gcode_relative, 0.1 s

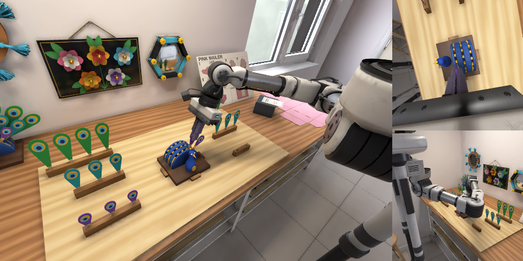R 618 47 137, 1 33 -94, 100 -1 0, 1. Base. Camera 235 367 527, 61 -52 -59, -60 -80 8

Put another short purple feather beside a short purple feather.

G91 G1 X0.0 Y0.0 Z0.0 A0.0 B0.0 C0.0 S0.0
